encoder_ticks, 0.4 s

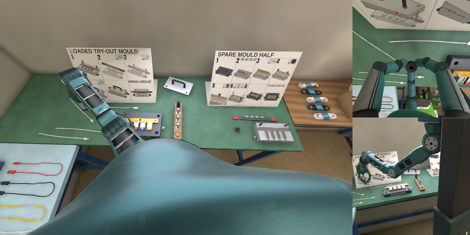R joints -31 47 67 11 -75 164, 580 321 94, 0 0 -100, -68 -73 0, 20, tips 0 -18 151, 16 9 151, -16 9 151. Torso joints 676. Base. Camera 92 -15 702, 45 -11 -89, -24 -97 0
1698,2578,2810,2171,1195,3919,20,0,-18,151,16,9,151,-16,9,151,676,0,0,2048

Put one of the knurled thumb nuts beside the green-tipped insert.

1698,2574,2806,2171,1202,3917,5,0,-2,144,-5,-3,139,5,-3,139,722,0,0,2048
